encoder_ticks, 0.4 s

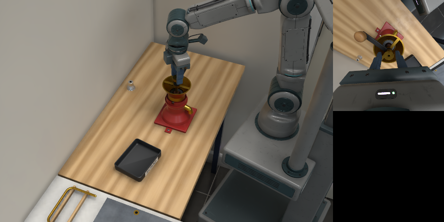R joints -18 2 11 113 0 65 153, 396 186 210, 0 0 -100, -83 56 0, 39. Torso joints 417. Camera -199 1104 1194, 39 -56 -73, -82 -57 0
1841,2071,2173,3332,2045,2790,3794,39,417

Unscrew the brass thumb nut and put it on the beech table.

1841,2071,2173,3332,2045,2790,3795,0,417
